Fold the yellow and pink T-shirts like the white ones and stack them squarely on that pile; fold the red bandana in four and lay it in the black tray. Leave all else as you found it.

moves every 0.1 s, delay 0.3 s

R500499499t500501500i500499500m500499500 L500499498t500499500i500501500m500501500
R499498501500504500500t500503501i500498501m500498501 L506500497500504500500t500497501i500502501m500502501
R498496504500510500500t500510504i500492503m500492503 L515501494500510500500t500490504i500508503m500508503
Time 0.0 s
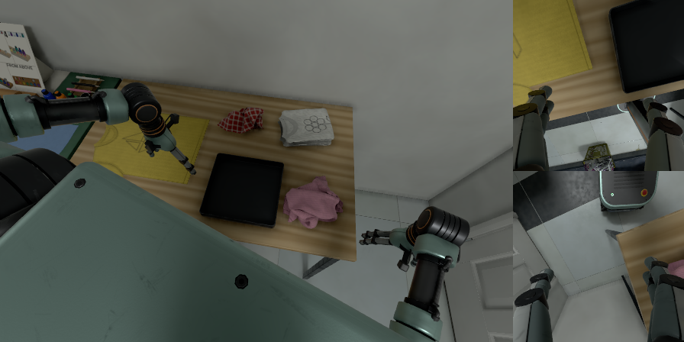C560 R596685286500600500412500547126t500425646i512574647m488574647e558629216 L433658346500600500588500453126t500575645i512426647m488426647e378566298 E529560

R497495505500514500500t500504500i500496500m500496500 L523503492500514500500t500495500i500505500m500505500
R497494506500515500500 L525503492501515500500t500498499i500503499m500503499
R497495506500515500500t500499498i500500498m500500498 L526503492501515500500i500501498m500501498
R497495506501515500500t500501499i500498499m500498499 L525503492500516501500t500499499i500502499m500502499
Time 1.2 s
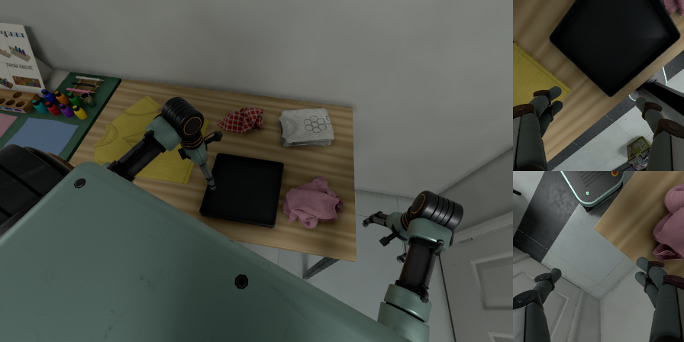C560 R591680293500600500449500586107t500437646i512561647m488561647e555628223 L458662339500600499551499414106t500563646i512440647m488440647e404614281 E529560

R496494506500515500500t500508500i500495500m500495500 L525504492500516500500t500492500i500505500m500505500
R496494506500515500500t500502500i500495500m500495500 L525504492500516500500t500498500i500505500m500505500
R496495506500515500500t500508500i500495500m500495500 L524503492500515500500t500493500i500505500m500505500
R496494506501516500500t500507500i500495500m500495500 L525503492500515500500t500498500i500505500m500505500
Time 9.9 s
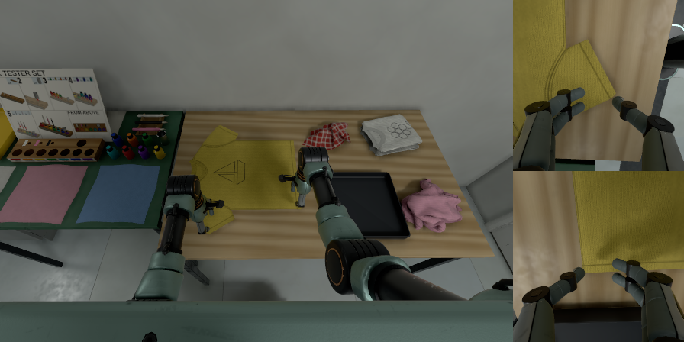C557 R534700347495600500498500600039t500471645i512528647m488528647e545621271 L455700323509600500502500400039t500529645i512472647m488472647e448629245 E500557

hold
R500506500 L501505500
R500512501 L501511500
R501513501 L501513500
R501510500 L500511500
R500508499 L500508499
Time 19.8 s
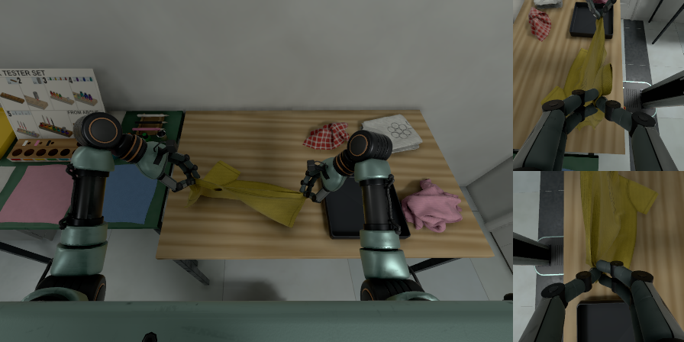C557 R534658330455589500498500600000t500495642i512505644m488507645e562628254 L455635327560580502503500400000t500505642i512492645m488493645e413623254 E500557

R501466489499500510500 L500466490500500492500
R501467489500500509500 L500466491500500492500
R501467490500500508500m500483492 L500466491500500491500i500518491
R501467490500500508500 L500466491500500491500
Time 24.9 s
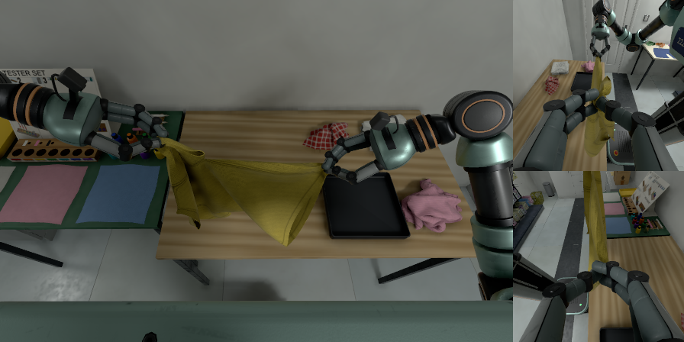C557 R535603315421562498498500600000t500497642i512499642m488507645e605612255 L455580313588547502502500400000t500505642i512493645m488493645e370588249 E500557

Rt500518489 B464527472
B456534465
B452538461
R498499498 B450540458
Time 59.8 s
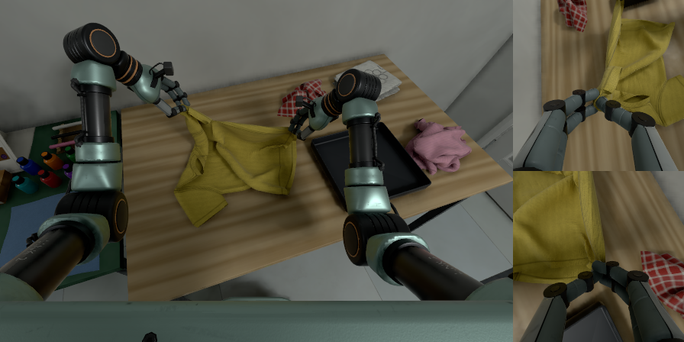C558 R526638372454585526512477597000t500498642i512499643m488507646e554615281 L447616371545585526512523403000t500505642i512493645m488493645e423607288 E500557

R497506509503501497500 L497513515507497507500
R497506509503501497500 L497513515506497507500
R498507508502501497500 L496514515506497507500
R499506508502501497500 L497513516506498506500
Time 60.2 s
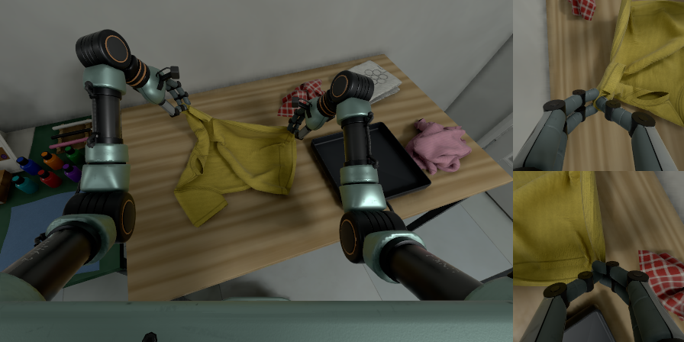C558 R525641375457586528512475596000t500498642i512499643m488507646e552614282 L446620377537587533513530405000t500505642i512493645m488493645e427608288 E500557

R498506509502501497500 L497515515506498505500
R498506508503501498500m500481490 L497514515505498505500
R498506508503501498500 L497514514505498505500
R499506507502501498500 L497513515505499505500
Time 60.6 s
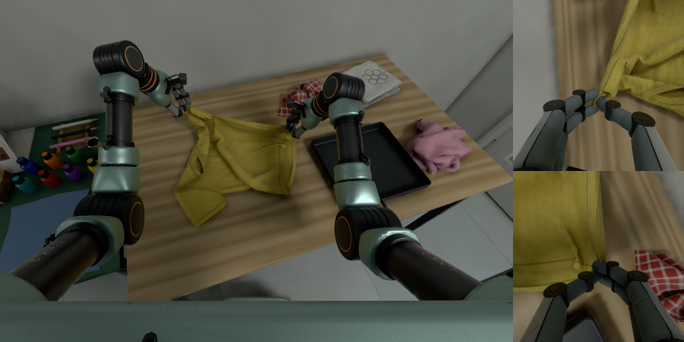C558 R524644379462587531512471595000t500498642i512499643m488507646e549613284 L444626384527587541513539409000t500505642i512493645m488493645e430609288 E500557

R499505508502500498500 L497515515505499505500
R499506508502500498500 L497514515505499504500
R499506508502501498500 L498515514504499504500
R499505507502501498500 L497515514504499504500
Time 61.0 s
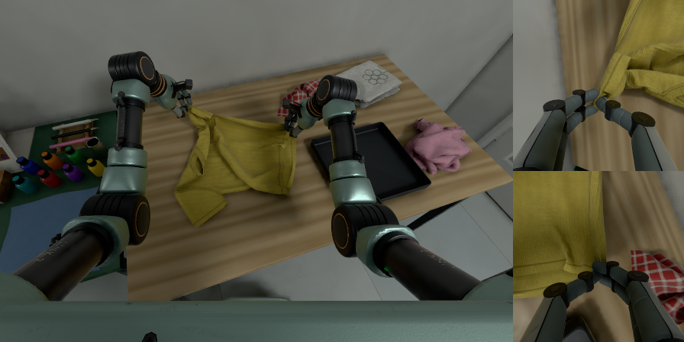C558 R523648384465587535512467594000t500498642i512499643m488507646e548612285 L442634392519585548512547412000t500505642i512493645m488493645e433609288 E500557

R499505507502501499500 L497515514504499504500
R499505507502501499500 L498514514504499503500
R499505507502501499500 L498515514504499503500
R499505507502500498500 L498516514504499503500
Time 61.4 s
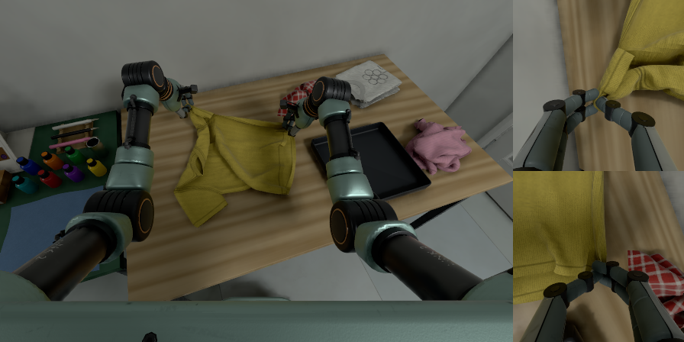C558 R523650387468587537512465593000t500498642i512499643m488507646e547610286 L440640399514584553510552415000t500505642i512493645m488493645e435607289 E500557

R500505507502500498500 L498515514504500503500
R500504508502501499500 L498515514504500503500
R501505507 L498516513503500502500
R501504506501501499500 L498515512503500502500
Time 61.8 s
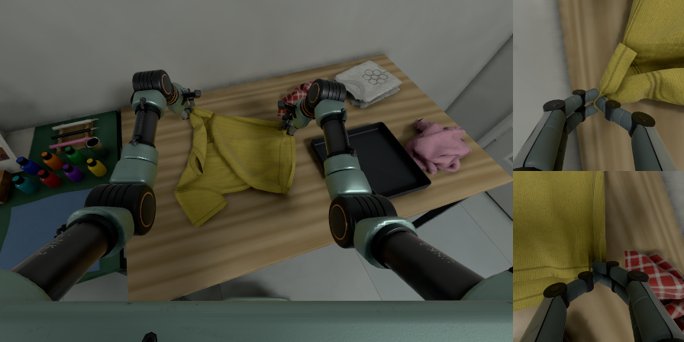C558 R522653391470587540512462592000t500498642i512499643m488507646e546608288 L439647405509581558508557418000t500505642i512493645m488493645e436605292 E500557

R501502503 L498508507
R500500500501500500500 L499502501
hold
hold
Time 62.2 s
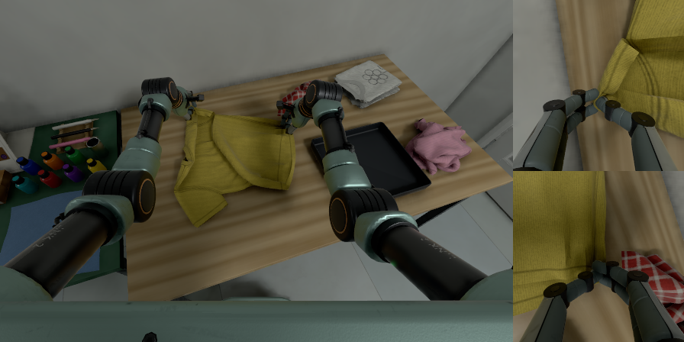C558 R522656394471586541512460591000t500498642i512499643m488507646e546606290 L438654412507579561506561421000t500505642i512493645m488493645e436600296 E500557

hold
R500499499
hold
hold
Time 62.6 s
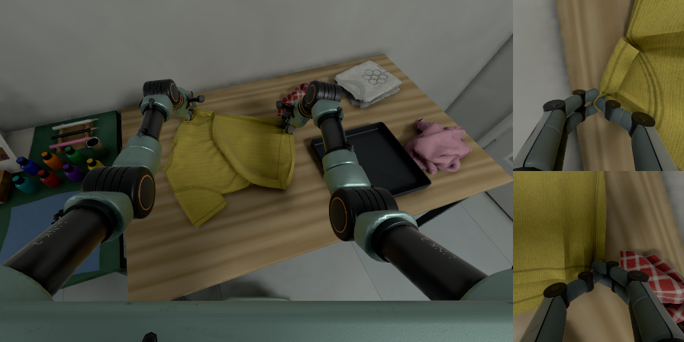C558 R522656395471586542512460591000t500498642i512499643m488507646e546606290 L438655412506578562506561421000t500505642i512493645m488493645e436599297 E500557

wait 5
Rt500514492i500493496m500484492 Lt500485492i500514493m500513494
Rt500502499i500502501m500494497 Lt500496498i500505497m500504498
Rt500491503i500512503m500504500 Lt500507502i500496500m500496501
Rt500488504i500512504m500506501 Lt500510503i500494501m500494501
Rt500487504m500506501 Lt500510503i500494501m500494501
Rt500494502 Lt500505502i500496501m500496501
Rt500499500i500502500m500501500 Li500499501
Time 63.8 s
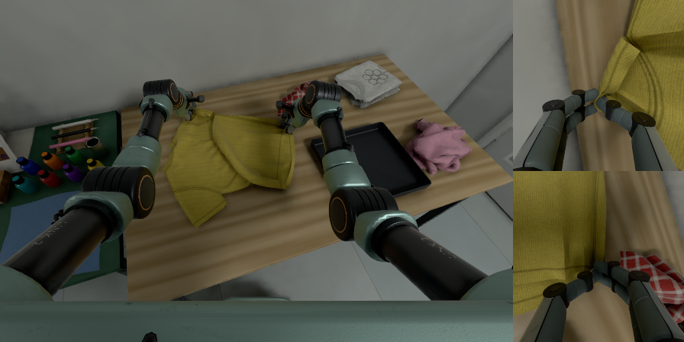C558 R522656395471586542512460591000t500496642i512502644m488508646e546606290 L438655412506578562506561421000t500506643i512492645m488492646e436599297 E500557

Rt500499500i500503500m500502500 Lt500502500i500498500m500498500
Li500498500m500498500
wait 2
Rt500498500i500502500m500502500 Lt500502500i500498500m500498500
Rt500497500i500503500m500503500 Lt500503500i500497500m500497500
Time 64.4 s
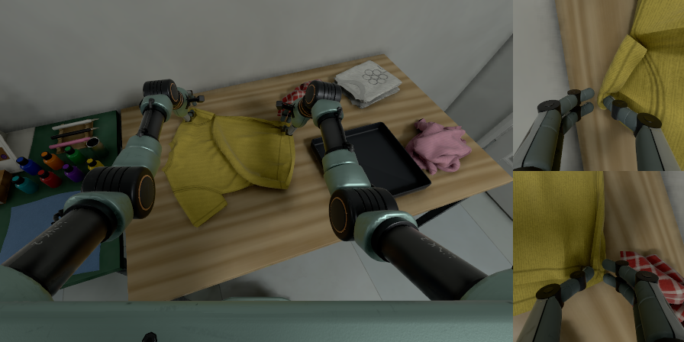C558 R522656395471586542512460591013t500485646i512514647m488515647e546606290 L438655412506578562506561421014t500516646i512485646m488485647e436599297 E500557

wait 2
Rt500498500i500502500m500502500 Lt500503500i500498500m500498500
Rt500497500i500503500m500502500 Lt500504500i500498500m500497500
Rm500502500 Lt500504500i500498500
L500499498t500504500
Rt500498500i500502500m500502500 Lt500505501i500497500m500498500
Rt500497500i500502500m500503500 Lt500506501i500497500m500498500
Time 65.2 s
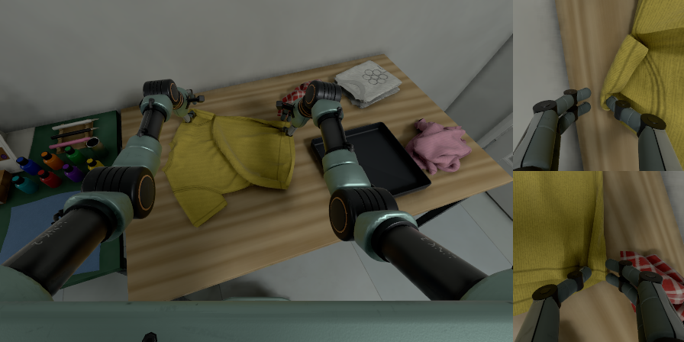C558 R522656395471586542512460591022t500480646i512519647m488519647e546606290 L438655412506578562506561421023t500520645i512481647m488480647e436599297 E500557

Rt500497500 Lt500506501m500498500
Rt500497500 Lt500506501
hold
Rt500498500 Lt500505501
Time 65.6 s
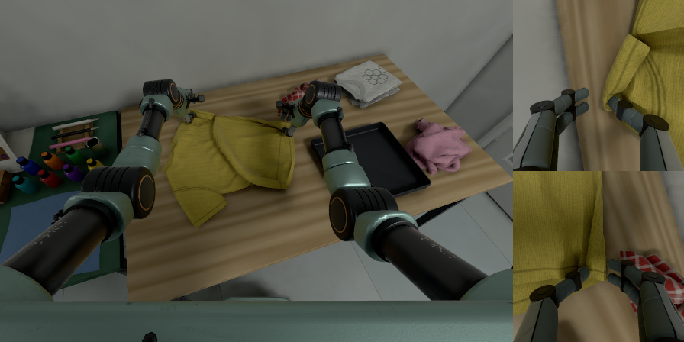C558 R522656395471586542512460591027t500478646i512521647m488522647e546606290 L438655412506578562506562421028t500523645i512478647m488478647e436599297 E500557

Lt500505501
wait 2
R499486497499499500500 L500487496498500500500
R498473494497499500500 L500475494497500500500
R499468493497499500500t500501500 L499470492497500500500t500502501
R502473492496499499500t500501500 L497473488495500500500t500498500
R504478492496499498500 L495475483494500500500t500496500
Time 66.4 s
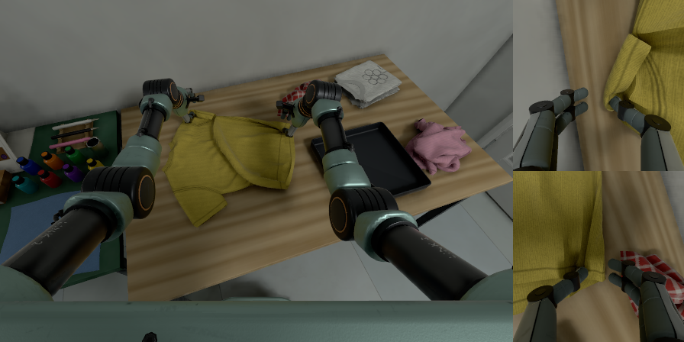C558 R522654394471586541512460591029t500476645i512522647m488522647e546606290 L438654412506579561506561421031t500526645i512477647m488477647e436599296 E500557

R506480491496499498500 L493477478492501500500
R507483489495498498500 L491480471491501500500
R508484489495498498500 L491481469491501500500
R509486488495498497500 L494485467490501500500
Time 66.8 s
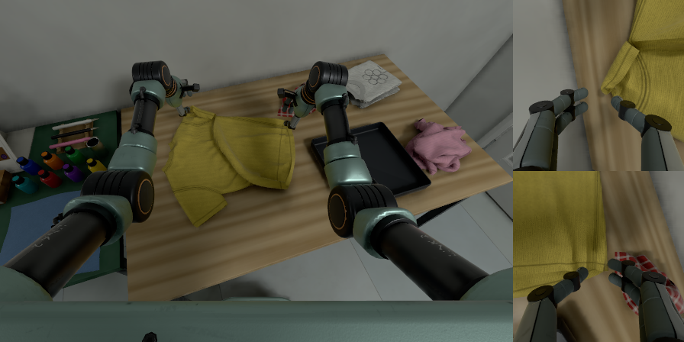C558 R523643392472589536510465593028t500477645i512522647m488522647e546605292 L437642407506583556506555417032t500526646i512477647m488477647e435601295 E500557

R510489486495499497500 L497489467490501500500
R511493485495499497500 L502493469490501500500
R511496483494499496500i500501500 L507497472490501500500t500498500m500501500
R513496480494499495500 L510498472490501500500t500495498i500503499m500504499
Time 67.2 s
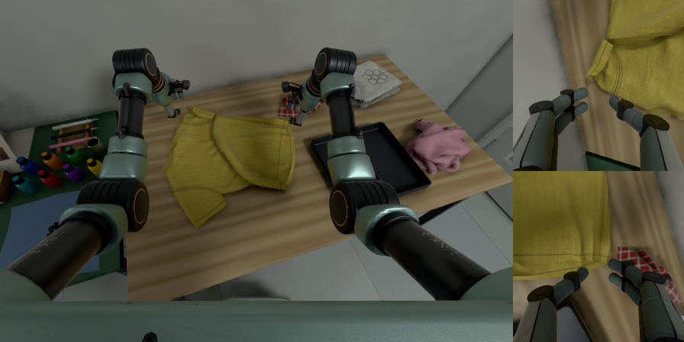C558 R526637387474592530507471595028t500477645i512522647m488522647e547604293 L433635395507589545505544410030t500524646i512477647m488477647e433604292 E500557

R514497478494499494500t500499500i500501500m500501500 L511499472491501500500t500496500i500503500m500504500
R517497475493499493500 L512499471491501500500t500496500i500505500m500505500
R518497472493499492500t500498500i500502500m500502500 L514499470490500500500t500496500m500504500
R519498470493499491500t500499500m500501500 L515499470490500500500t500495500i500505500m500505500
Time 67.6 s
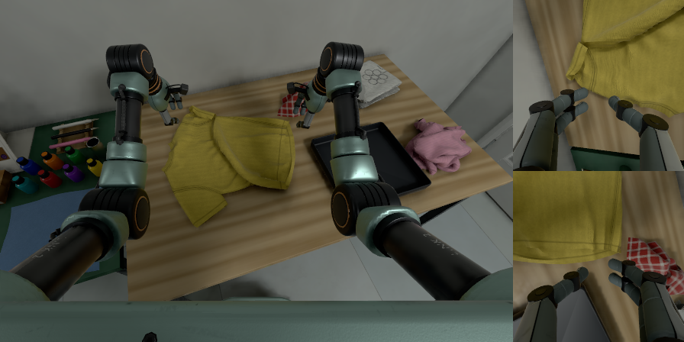C558 R531635380479595522504478598029t500477645i512522647m488522647e547605292 L435634383508594532503532405027t500522646i512478646m488478647e433607289 E500557

R518499471493499491500 L516499472491501500500t500496500i500505500m500505500
R512499481 L510499482494501500500t500499500i500502500m500501500
L505499492t500494498i500505499m500505499
R501500499499500499500 Lt500499500i500502500m500501500
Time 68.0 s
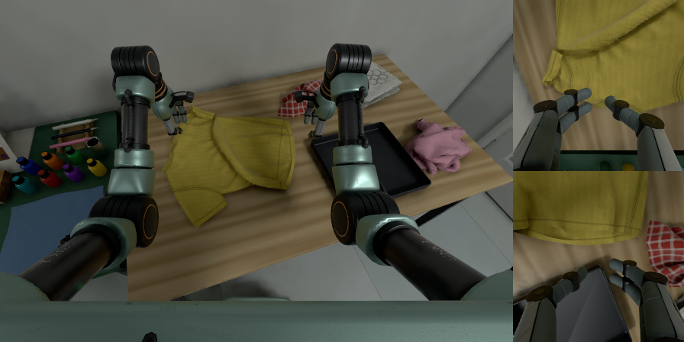C558 R537634371488598514501486599031t500475645i512523647m488524647e547608288 L440634372508598521503520402018t500518645i512482646m488483647e437610287 E500557

Lt500496499i500503499m500504499
R499499499 Lt500502501i500500501m500499500
B499501500
Lt500502501 B493505500
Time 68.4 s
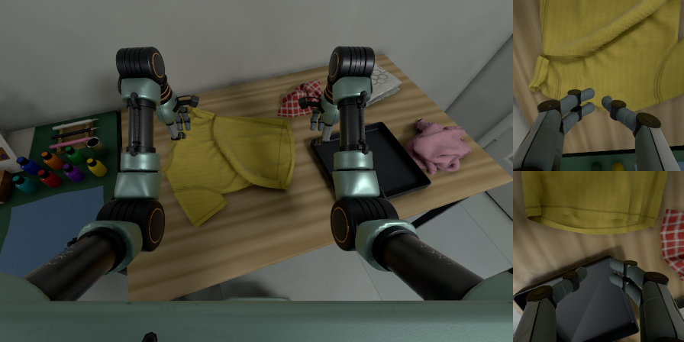C558 R542634365495599509500491600032t500475645i512524647m488524647e547610287 L444634366508599514502514401008t500513645i512487646m488488646e439611286 E500557

B481513499
B468523499
B459530499
B455533499
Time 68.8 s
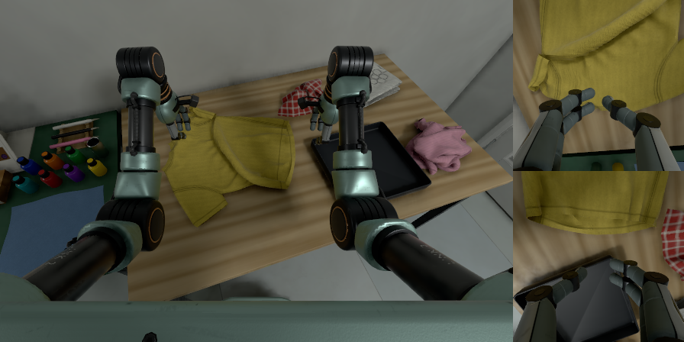C558 R541635364495600508500491600032t500475645i512524647m488524647e547609286 L444634366508599514502513401010t500514645i512487647m488487646e439611285 E500557

B454533499
B460529499
B470522499
B482513499
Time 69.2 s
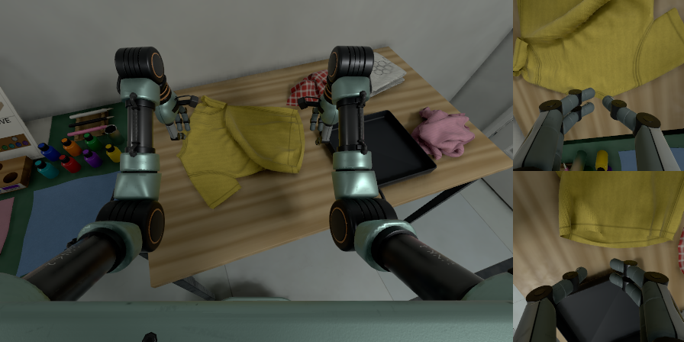C558 R541634364495599509500491600032t500475645i512524647m488524647e547610287 L444634365508599514502514401010t500514646i512487647m488487646e439611286 E500557

hold
hold
hold
hold
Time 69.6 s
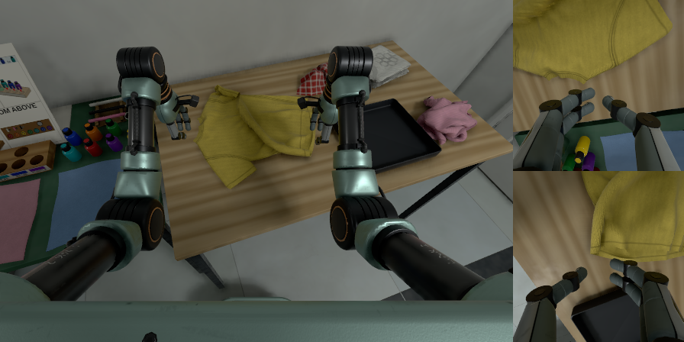C557 R542634366495599509500491600032t500475645i512524647m488524647e548610289 L444634367509599514502514401010t500514646i512487647m488487646e440611288 E500557

L498498496
hold
hold
hold
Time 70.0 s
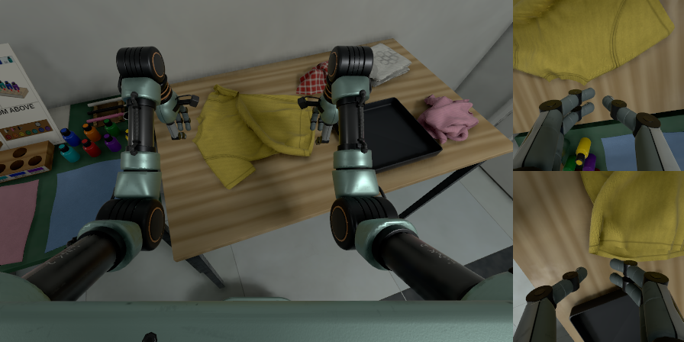C558 R541635365495600508500492600032t500475645i512524647m488524647e547609286 L444634366508599514502513401010t500514646i512487647m488487646e439611285 E500557

hold
hold
R497506500498503499500t500499500m500501500 L511508497497500502500
R494514501496505499500t500498500i500501500m500502500 L521517496494500504500
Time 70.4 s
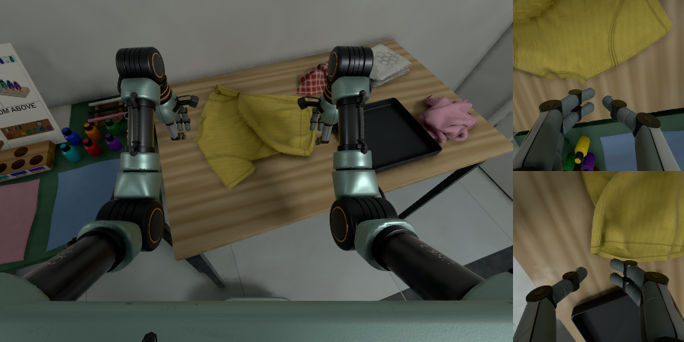C558 R541634365495599509500491600032t500475645i512524647m488524647e547610287 L444634366508599514502514401010t500514646i512487647m488487646e439611286 E500557

R493518503496506499500 L527521497493501504500
R495518503496505499500 L524519497494501504500
R495516502497504499500 L520518496495500503500
R495516500498504499500 L517518496496500503500
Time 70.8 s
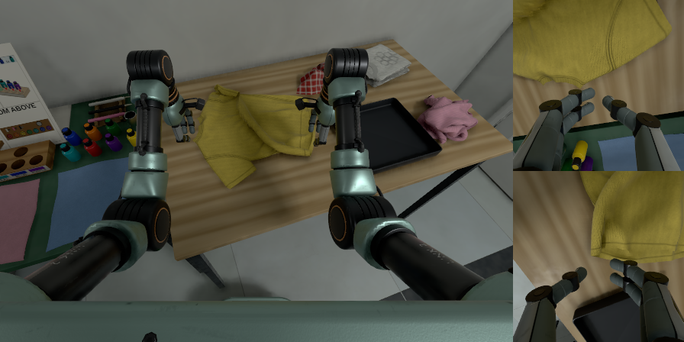C557 R541636365496600507502493600033t500475645i512524647m488524647e546609288 L446637366507599511502511401010t500514646i512487647m488487646e444610286 E500557

R496516500499503499500 L513517497497500502500
R498516500 L511516497
R499516500 L508516497
R499516499500500500500 L506516497500500500500
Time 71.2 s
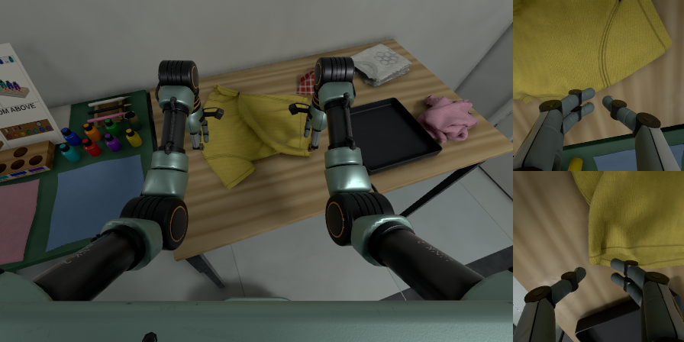C558 R538645366498600501510499600035t500473645i512525647m488526647e545608289 L456646364501600501501501400010t500514646i512487647m488487646e451609286 E500557

R499514499 L504514498
R499511499 L502511499
R500509499 L501508498
R500508499 L500506499
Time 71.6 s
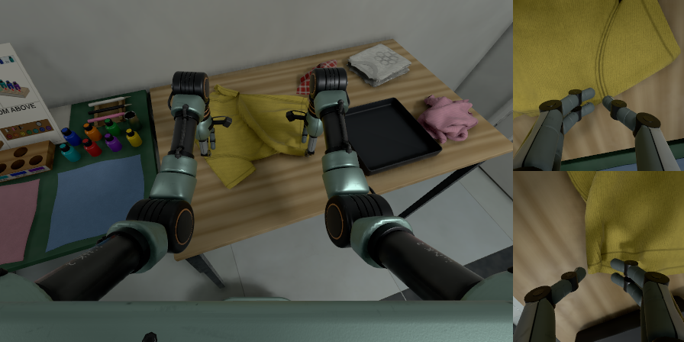C558 R537652367498600500511500599035t500473645i512525647m488526647e544608288 L460653363500600500501500400010t500514646i512487647m488487646e454609285 E500557

R500506499 L500503499
R500504499 L500502499
hold
R500500499i500501500
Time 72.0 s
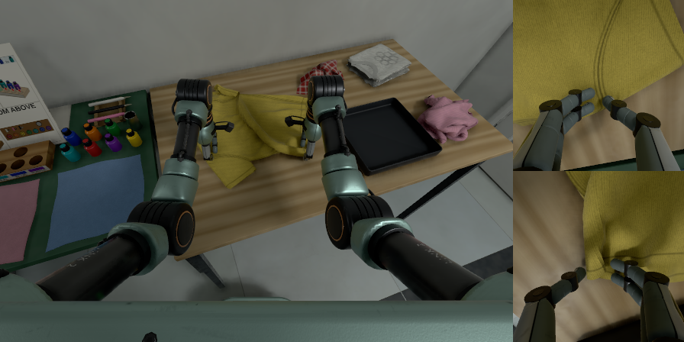C558 R537656367498600500511500599035t500473645i512525647m488526647e545609287 L461657363500600500501500400010t500514646i512487647m488487646e454610284 E500557

hold
R500500499 Li500500499
Ri500502500
hold
Li500499500
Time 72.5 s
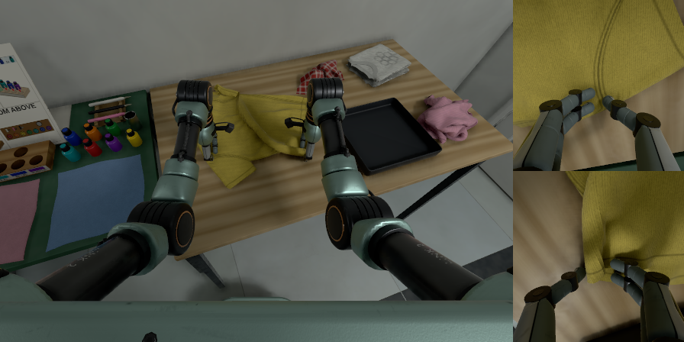C557 R537658367498600501511499599035t500473645i512525647m488526647e545609288 L461658364500600500501500400010t500514646i512487646m488487646e454610285 E500557

Ri500501500m500499500
R500500499t500505499i500496499m500495499
R500501499t500512497i500492498m500491498
Rt500520493i500485496m500484495 Lm500500501
Rt500522491i500482495m500482494
Rt500515494i500486496
Rt500505499i500493499m500493499
Rt500499503i500498501m500499502
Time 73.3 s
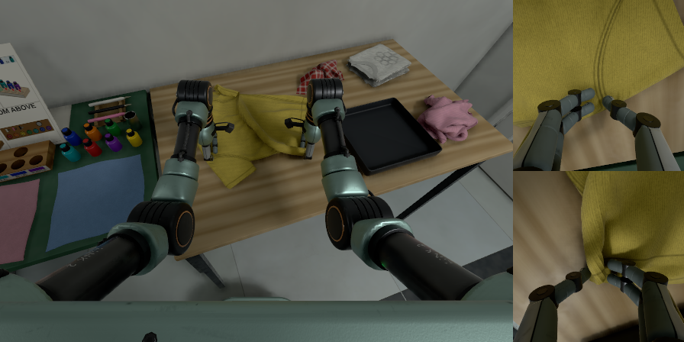C558 R537658367498600501511500599016t500485642i512518644m488517645e545609287 L461658364500600500501500400010t500514646i512487646m488487646e454610285 E500557

Rt500497504i500500502m500500502
Rt500497503m500501501
Rm500500501
Ri500499501
Rt500501500i500498500m500498500
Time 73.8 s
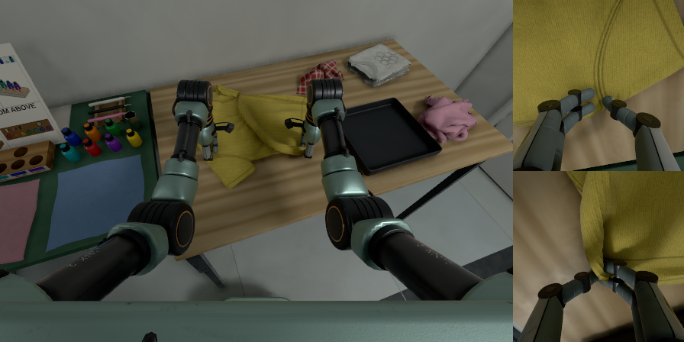C558 R537659367498600500511500599000t500493641i512509644m488508644e545609287 L461658364500600500501500400010t500514646i512487646m488487647e454610285 E500557

Rt500504499i500497499m500496499
Rt500510496i500492497m500492497
Rt500514493i500488495m500489495
Rt500517490i500485493m500486493
Rt500518490i500484493m500486493 Lm500499500
Rm500486493
hold
Rt500517490i500484492m500486493
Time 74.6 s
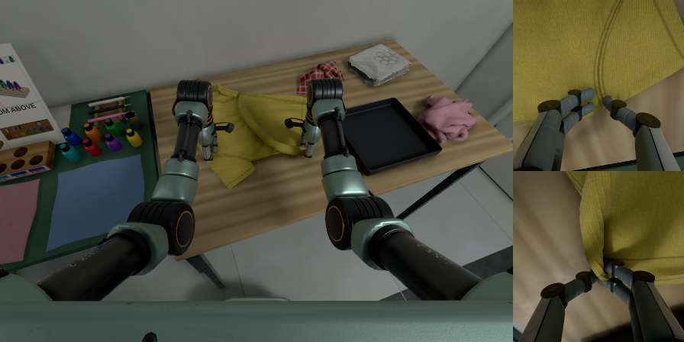C558 R537659367498600501511500599000t500496642i512506644m488504644e545609287 L461658364500600500501500400010t500514646i512487646m488487647e454610285 E500557

hold
Rm500486493
Rt500517490m500486493
hold
Ri500483492
Rt500517490m500486493
R500499499 L499500499
R503495495500500501500 L498500497t500500499
R505492491500499502500 L497500495
R506491489500498502500t500518489 L496500493
R506490489500498502500 L495500492
R505491489 L495500492t500499500i500501500m500502499
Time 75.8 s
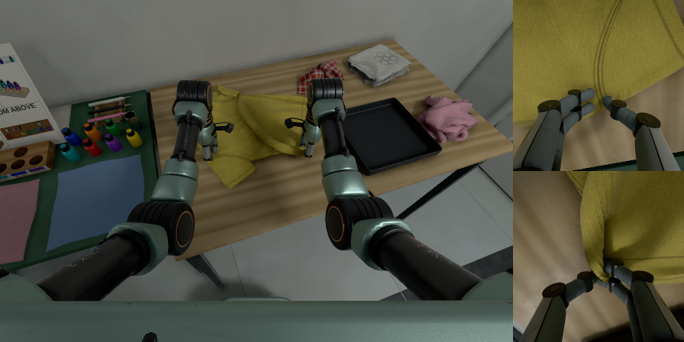C558 R537658366498600500511500599000t500497642i512506645m488503644e545609287 L460658363500600500501500400010t500514645i512487646m488487647e454610284 E500557

R505493488500498501500 L495500493t500496499i500504499m500505498
R504494489500498502500 L496500492t500492497i500506498m500507497
R504495489 L496500491i500506498m500507498
R504496488500499501500 L496499491t500496499i500503499m500504499
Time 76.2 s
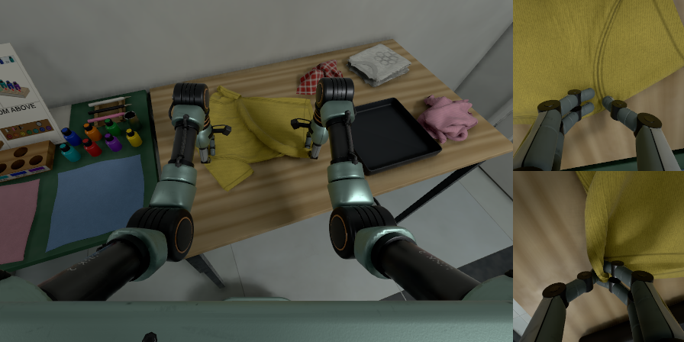C558 R540654362495600501509500600000t500497642i512506645m488503644e547613284 L459658361500600500501500400010t500514645i512487646m488487647e453612282 E500557

R504498488500498501500 L496499491t500500501m500501501
R503499488 L496499490t500502502i500499501m500499501
R503500488500499500500 L495499490t500503501i500498501
R502500487500499500500 L495499489t500503501m500499501
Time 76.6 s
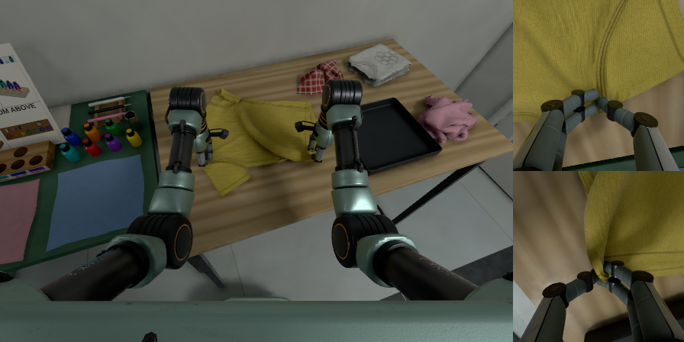C558 R541653357493600501506500600000t500497642i512506645m488503644e548615280 L457658358500600500501500400000t500507642i512492644m488493644e453614279 E500557

R502499487500498501500 L495499488t500502501i500499501
R501500487 L496500487t500502501i500499501m500499501
R501501487 L495499486i500499501
R500501487500499500500 L495500485m500499500
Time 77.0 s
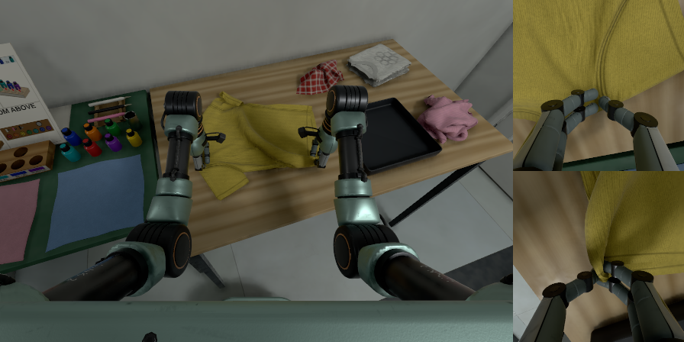C558 R543653354493600501505500600000t500497642i512506645m488503644e549618276 L455658354500600500501500400000t500509644i512491645m488493645e452617276 E500557

R500501487500498500500 L495500485
R499502486 L495500485t500501501
R499502487499499500500 L496500486
R499501491 L497500490i500499500
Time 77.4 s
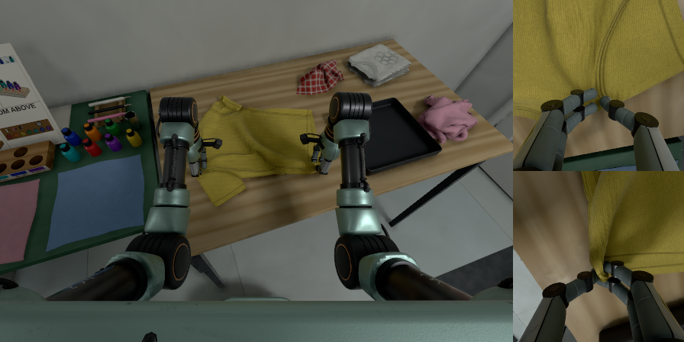C558 R543653348492600501503500600000t500497642i512506645m488503644e549621272 L453658349500600500501500400002t500510644i512490646m488491646e452620271 E500557

hold
hold
hold
hold
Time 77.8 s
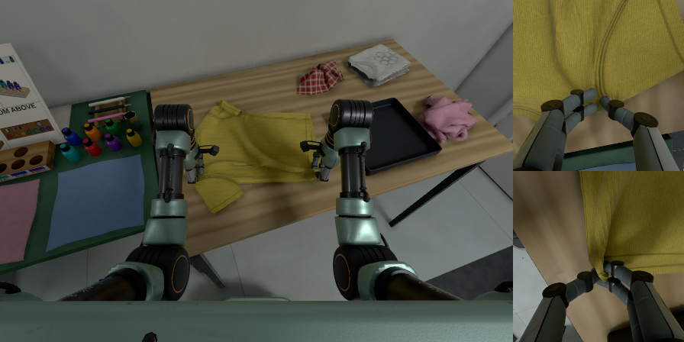C557 R543654343492600500501500600000t500497642i512506645m488503644e549622268 L452658344500600500501500400003t500510645i512490646m488491646e452622267 E500557

hold
R500499499501500502500 L499494500502499499500
R500499499501500503500 L499489500504497498500t500503501i500499501m500498501
R501499499500500503500 L498487499505496497500t500507501i500494501m500494501
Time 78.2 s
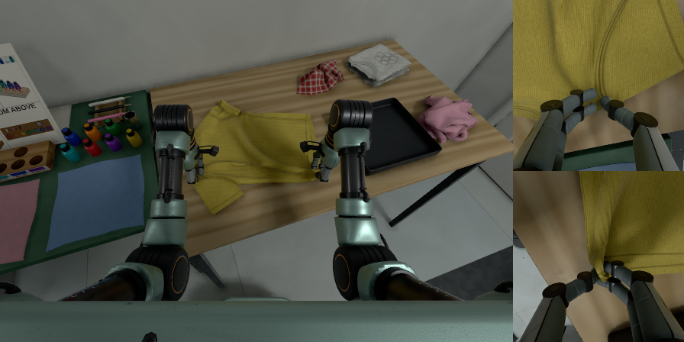C557 R543654343492600500501501600000t500497642i512506645m488503644e549622268 L452658343500600500501500400003t500510645i512490646m488491646e452622267 E500557

R501499499500500503500 L498487497505496497500t500505500i500496500
R500499499500500503500 L497488495505494497500t500511500i500489500m500488500
R500499499500500503500 L496489494505494497500
R500499499 L497493496503496498500
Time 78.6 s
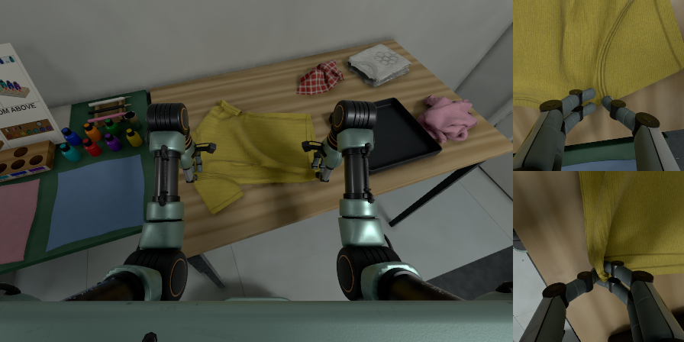C557 R543654343488599500501500600000t500497642i512506645m488503644e551623268 L451655343503600505504504400008t500513646i512488647m488489647e451623266 E500557

L498497498
hold
hold
hold
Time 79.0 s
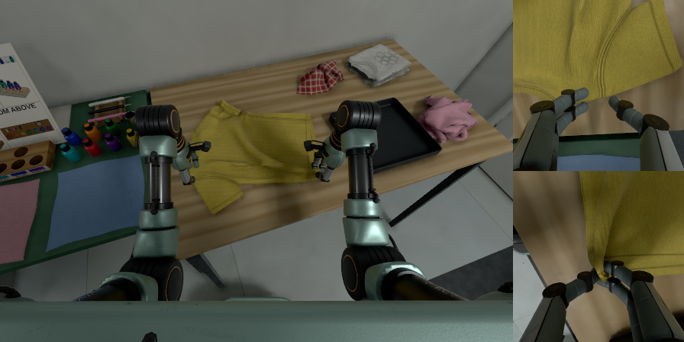C557 R543654343485599500501500600000t500497642i512506645m488503644e553623268 L450651342506599511512510401029t500524646i512478647m488478647e449624262 E500557

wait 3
R499499501 B498499500
R497499503 B496498500
R496499505 B494496500
R496499505 L501498498 B493495500
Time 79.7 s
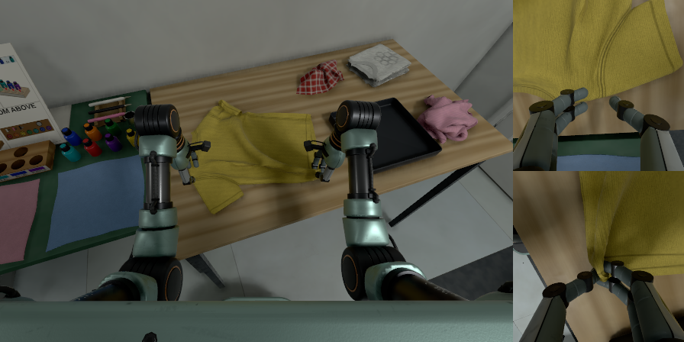C557 R543654343485599500501500600000t500497642i512506645m488503644e553623268 L450651342506599511512510401030t500524646i512477647m488477647e448624262 E500557

R495499507501500501500 B491494500
R494499510 B490494500
R492499511 B489493500
R492499511 B488492500
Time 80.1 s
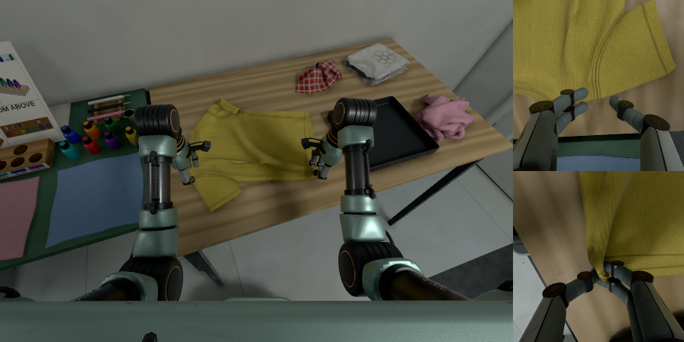C557 R542654346485599500501500600000t500497642i512506645m488503644e551622270 L450651342506599511512510401030t500524646i512477647m488477647e448624263 E500557

R491499512 B486491500
R492499512 B486491500
R492498512 B486491500
R491499513 B486491500
